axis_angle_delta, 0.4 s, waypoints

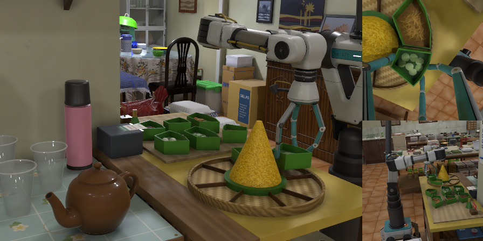R 395 87 73, -3 -2 -100, -100 0 3, 69, tips 0 -83 197, 17 8 199, -18 9 199. Base. Camera 1340 880 463, -54 -80 -25, -83 56 3

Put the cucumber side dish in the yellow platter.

position: 0.0 0.0 -2.4; rotation: 0.57 -0.11 0.81 0.6; gripper: 5.4; thumb: 0.0 1.8 0.3; index: -1.2 -1.2 -0.5; middle: 1.4 -1.4 -0.6
base: 0.0 0.0 0.0
